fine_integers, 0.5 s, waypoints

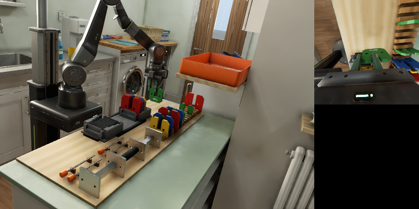R 376 306 152, 3 0 -100, 100 0 3, 31. Base. Camera 1011 -914 573, -41 84 -35, 87 48 14
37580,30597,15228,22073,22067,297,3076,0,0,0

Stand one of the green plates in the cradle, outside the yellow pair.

32439,22481,14670,22194,22189,10,2184,-2,8,1
